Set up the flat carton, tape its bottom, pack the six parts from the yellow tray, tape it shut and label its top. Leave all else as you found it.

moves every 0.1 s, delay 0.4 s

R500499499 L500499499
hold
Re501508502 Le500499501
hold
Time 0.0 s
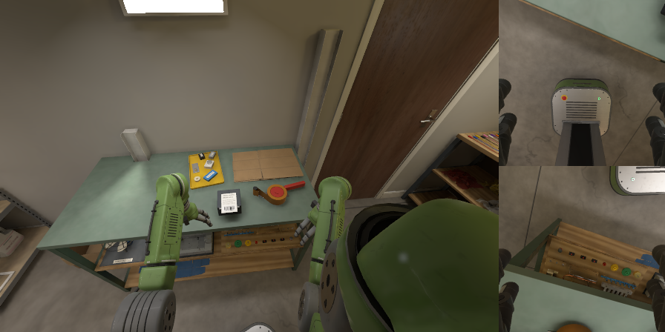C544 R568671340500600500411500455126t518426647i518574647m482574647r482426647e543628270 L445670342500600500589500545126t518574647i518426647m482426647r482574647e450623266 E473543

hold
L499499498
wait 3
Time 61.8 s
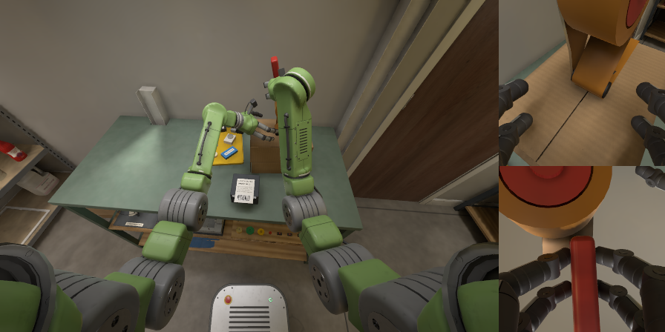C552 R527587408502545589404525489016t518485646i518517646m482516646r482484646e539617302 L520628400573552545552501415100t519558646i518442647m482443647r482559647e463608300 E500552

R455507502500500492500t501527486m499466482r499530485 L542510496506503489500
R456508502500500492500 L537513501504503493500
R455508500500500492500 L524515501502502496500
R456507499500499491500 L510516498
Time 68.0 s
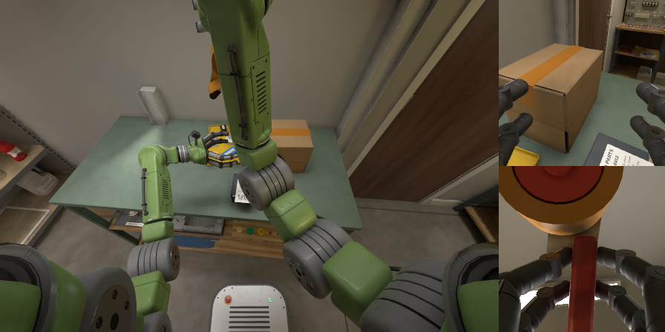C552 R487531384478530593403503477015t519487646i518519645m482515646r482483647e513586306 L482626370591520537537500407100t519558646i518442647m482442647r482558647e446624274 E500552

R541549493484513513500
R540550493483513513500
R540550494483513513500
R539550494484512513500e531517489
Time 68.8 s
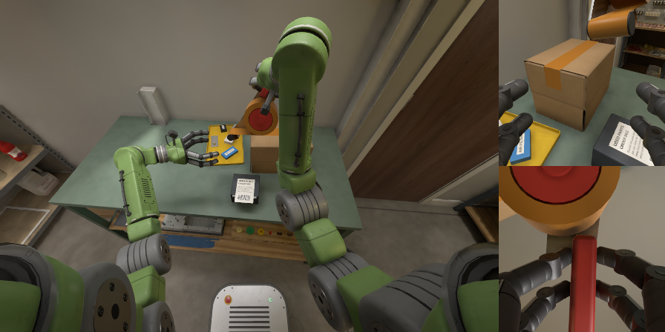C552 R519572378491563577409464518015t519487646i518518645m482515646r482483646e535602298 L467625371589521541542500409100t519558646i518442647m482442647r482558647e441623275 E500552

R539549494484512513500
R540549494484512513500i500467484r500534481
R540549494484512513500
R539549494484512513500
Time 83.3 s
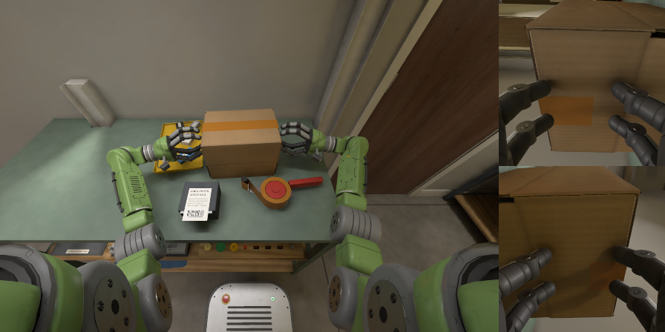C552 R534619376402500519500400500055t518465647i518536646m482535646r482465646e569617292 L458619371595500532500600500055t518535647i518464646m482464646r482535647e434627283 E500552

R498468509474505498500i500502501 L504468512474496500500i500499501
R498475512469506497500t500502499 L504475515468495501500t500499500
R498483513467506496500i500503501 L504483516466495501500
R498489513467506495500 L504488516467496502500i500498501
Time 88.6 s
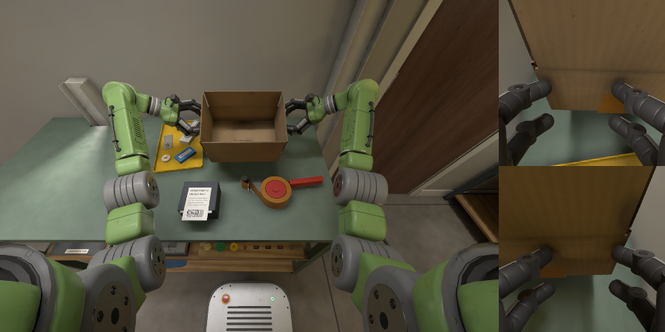C552 R538615394421559518498468595054t519466647i518536647m482535646r482465646e569596310 L458614392578559521502532405055t519535646i518464646m482464646r482536647e433598308 E500552

R496520497499499499500i500500501 L504521497499501501500t499501500
R496514497 L504514497i500502500
R496507498 L504506498
Li500501501
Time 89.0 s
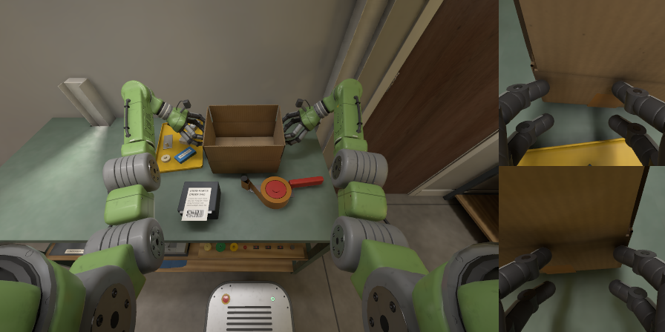C552 R538630392429570500499499600056t519465646i518537647m482535646r482465646e567590316 L458630391571570502502501400057t519535646i518462647m482464646r482536647e434592314 E500552

Ri500499500 Li500502501
hold
R497501498t499500500 L503501498
R502498496 L498499495
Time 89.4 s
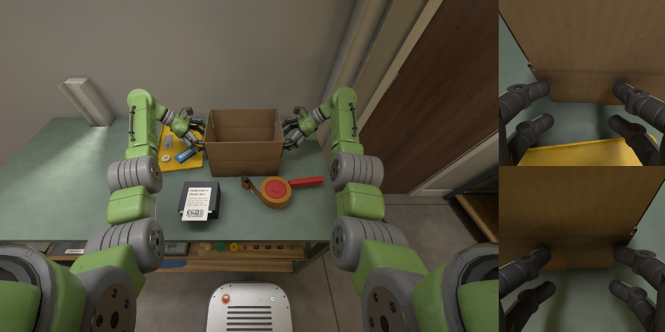C552 R538636393429570500499499600057t519465646i518537647m482535646r482465646e567593317 L458636391571570502502501400057t518536646i518463647m482464646r482536647e434595315 E500552

R509493493499500500500 L492495492499501500500
R516482487500500502500t500501500 L485484487499501499500i500501500
R520472482500500503500e511493491 L481472481500500498500i500500499e494492499
R519462479 L482462478500500498500
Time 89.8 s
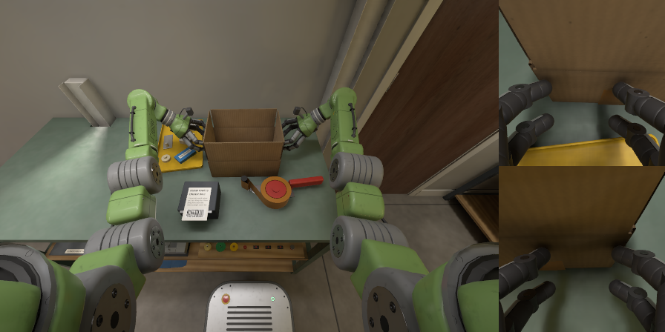C552 R538636393429570499499499600056t518464646i518535646m482535646r482465646e567593317 L458636391571570502502501400055t518536646i518464647m482464646r482536647e434595315 E500552

R517453479e508482491 L485454478e495490495
R513448481 L488449481
R509450485499499498500 L491451485500500502500
R505468491e502482501 L495468491e500464497
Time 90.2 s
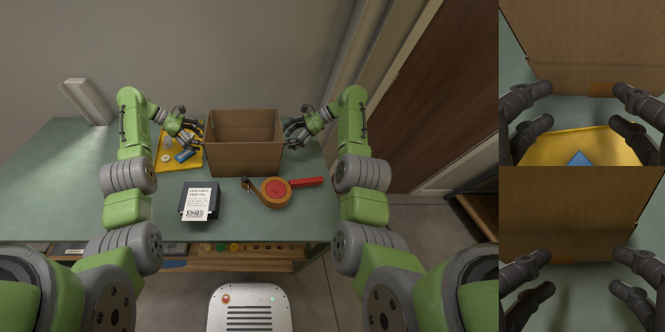C552 R544630388427569499499499600056t518464646i518536647m482535646r482465646e570592313 L453630386572569501502500400055t518536646i518465647m482464646r482536647e431593312 E500552

R502488496 L499488496
hold
hold
hold
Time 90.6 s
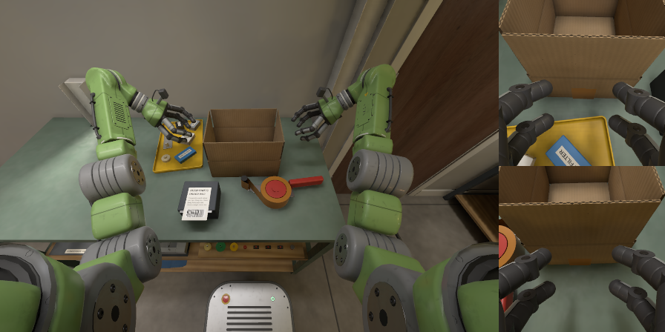C552 R549609381428569499499499600055t518465646i518536647m482535646r482465646e572580309 L447609379572569502502501400055t518536646i518465646m482464646r482536647e429584307 E500552

hold
R501498497 L500498497
R502498497
hold
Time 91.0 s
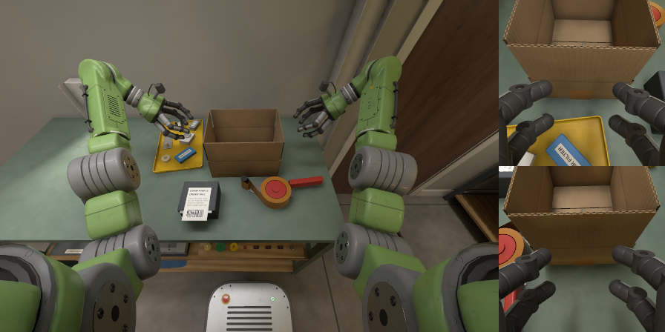C552 R550607380428570499498500600055t518465646i518536647m482535646r482465646e572580309 L447607378572570502502500400055t518536646i518465646m482464646r482536647e429579307 E500552

L501499499
hold
hold
L485501504498489508500r500499500
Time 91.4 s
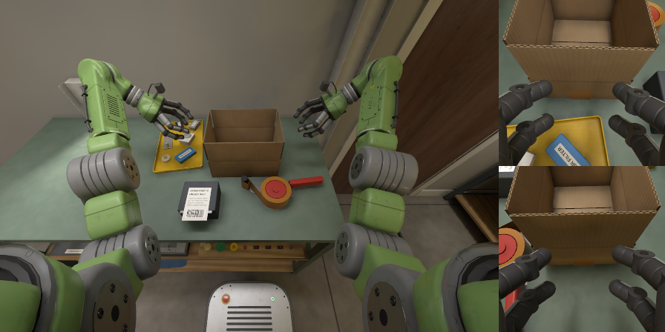C552 R550606380428570499498500600055t518465646i518536647m482535646r482465646e573580309 L447607378572570502502500400055t518536646i518465646m482464646r482536647e429579307 E500552

L470504510496479517500t500493499i500510498m500510498r500490498
L464505512495475520500t500498500i500502500m500502500r500498500
L464506512495475520500t500494499i500509499m500509499r500491499
L461509505495478518500t500501501i500498501m500498501r500502501
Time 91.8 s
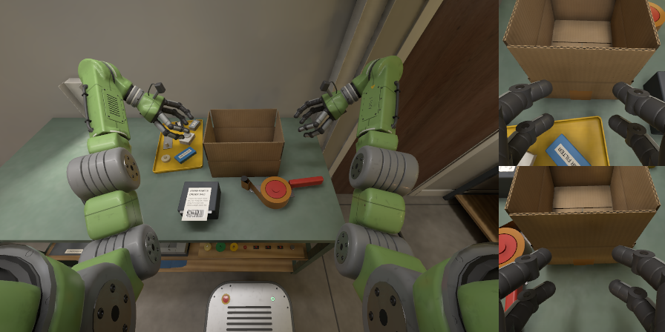C552 R550606380428570499498500600055t518465646i518536647m482535646r482465646e573580309 L447607378572570502502500400055t518536646i518465646m482464646r482536647e429579306 E500552

L457511496496483515500
L451514486496489511500
L448516479495493509500
L446517476494495508500
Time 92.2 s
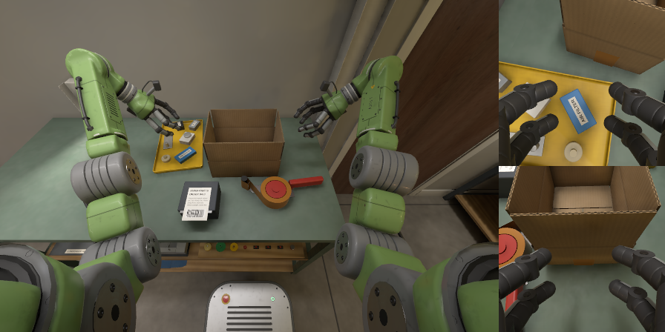C552 R550606380428570499498500600055t518465646i518536647m482535646r482465646e573580309 L432610384548586516535498406046t518532646i518470646m482470646r482530646e429583307 E500552

L447517475495495507500
L447517475495495507500
L448517476495495508500
L448517476495495508500
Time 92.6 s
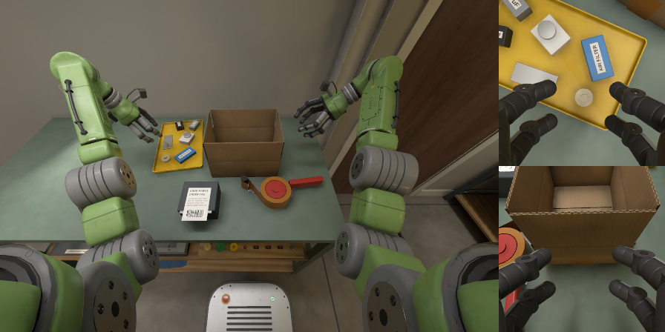C552 R550606380428570499498500600055t518465646i518536647m482535646r482465646e573580309 L411616380529594517552500415048t518533647i518468646m482468647r482532647e424585304 E500552

L448518475495495508500
L448517476495495508500
L448517476495495507500
Re500501502 L448517476494495507500e480496498
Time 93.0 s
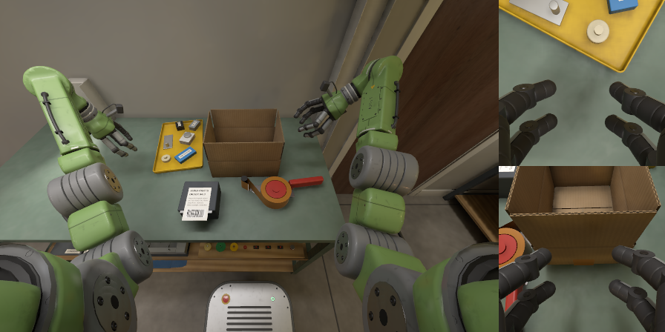C552 R550606380428570499498500600055t518465646i518536647m482535646r482465646e573580309 L387624370518598511559499419049t518533647i518468647m482468647r482532647e416587301 E500552

L451516477495496508500
L470509485497498506500
hold
L501498500
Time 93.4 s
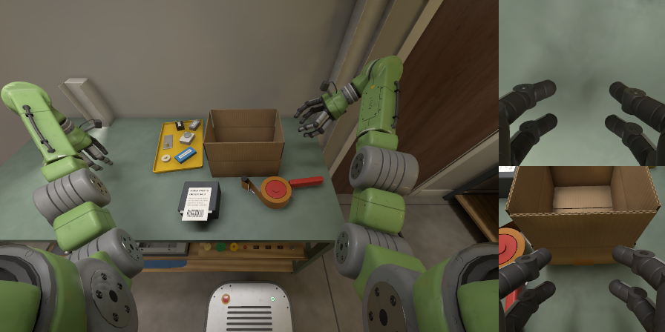C552 R550606380428570499498500600055t518465646i518536647m482535646r482465646e573580309 L364632359507600504565499424049t518533647i518468647m482468647r482532647e407590300 E500552

hold
Re501500502 L502498500e500500502
R501494498 L501494499e500497502
R500487498e500489501 L501487499e499489501
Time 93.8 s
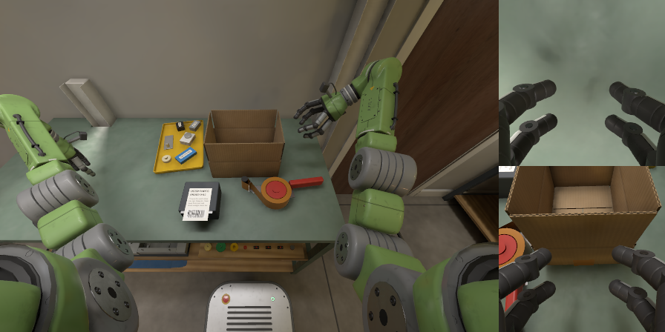C552 R550607380428570499498500600055t518465646i518536647m482535646r482465646e573581309 L350638353501600499568499426049t518533647i518468647m482468647r482532647e402590299 E500552

R501480498e500481501 L501480499e500479501
R501475498e500476502 L501474498e500474501
R501471498e500473502 L502470498e500472501
R501472498e500474502 L502471499e500473501
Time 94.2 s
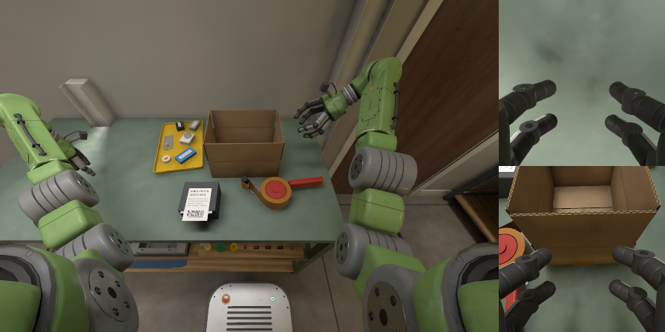C552 R550607380428570498498500600055t518465646i518536647m482535646r482465646e573580309 L350637353500600499568499426049t518533647i518468647m482468647r482532647e402590299 E500552

R501474499e500475502 L502474499e500475501
R501477499e500478502 L501477499e500477501
R501478499e500479501 L501478499e500478501
R501481498e500482501 L501480499e500480501
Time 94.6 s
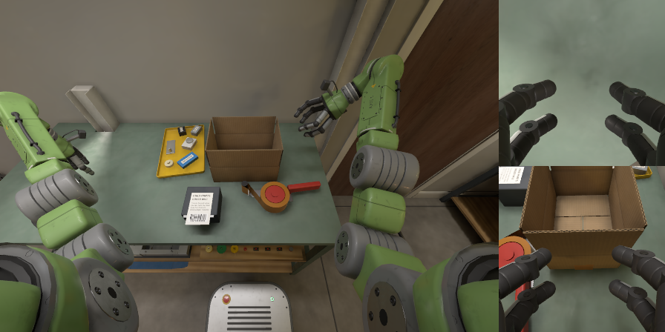C552 R550605380428570499498500600055t518465646i518536647m482535646r482465646e573579309 L350636353500600499568500426049t518533647i518468647m482468647r482532647e402589299 E500552

R501486498e500486501 L501485498e500484501
Re500493501 L501492498e500491500
hold
hold
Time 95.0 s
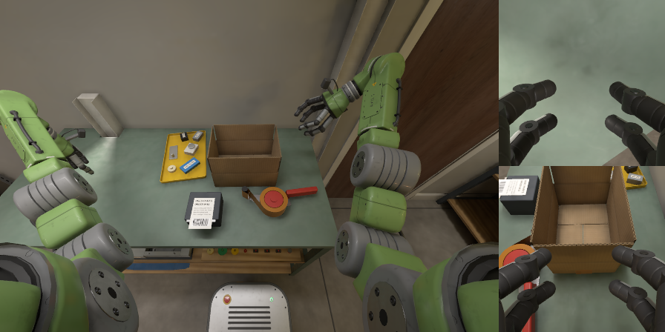C552 R550604380428570499498500600055t518465646i518536647m482535646r482465646e573578309 L350635353500600499568499426049t518533647i518468647m482468647r482532647e402588299 E500552

hold
hold
R501498498 B500500499
B498502492
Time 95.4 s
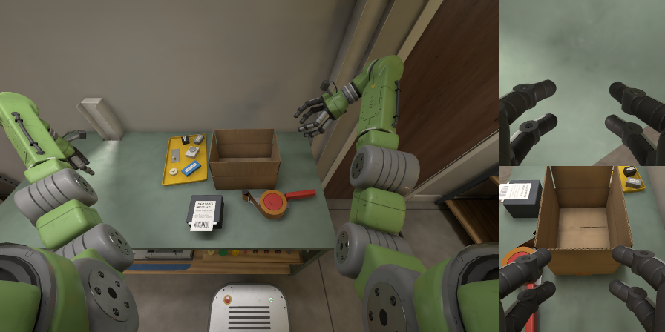C552 R550606380428570499498500600055t518465646i518536647m482535646r482465646e573579309 L350636353500600499568499426049t518533647i518468647m482468647r482532647e402589299 E500552

B495505479
B492508465
B490511452
B488514441
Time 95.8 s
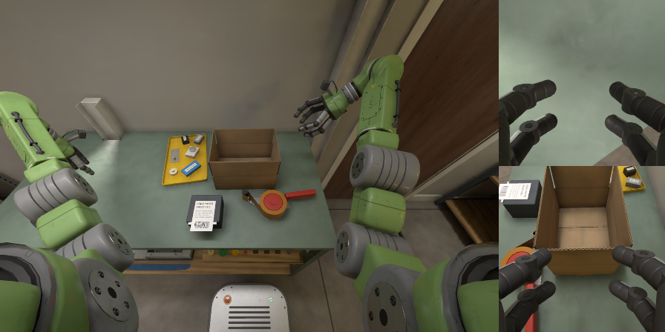C552 R550606380428570499498500600055t518465646i518536647m482535646r482465646e573579309 L350636353500600499568499426049t518533647i518468647m482468647r482532647e402589298 E500552

B486516433
B484518429
B484518427
B485517429
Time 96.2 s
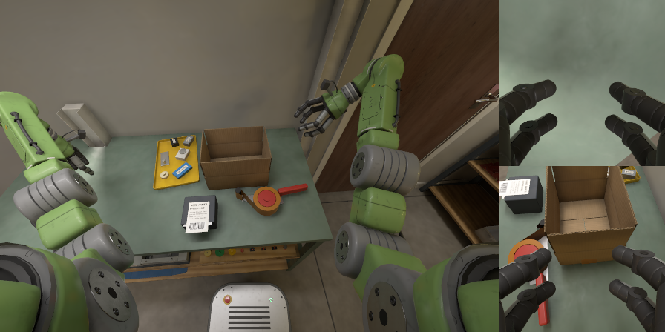C552 R550606380428570498498500600055t518465646i518536647m482535646r482465646e573579308 L350636353500600499568499426049t518533647i518468647m482468647r482532647e402589298 E500552

B486516434
B488514442
B490511452
B493508465
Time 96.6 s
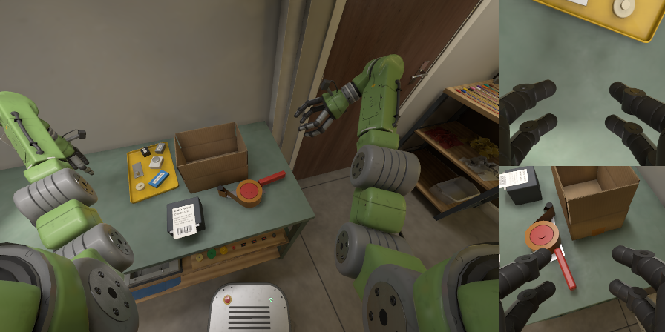C552 R550606380428570499498500600055t518465646i518536647m482535646r482465646e573579309 L350636353500600499568499426049t518533647i518468647m482468647r482532647e402589298 E500552

B496505480
hold
hold
hold
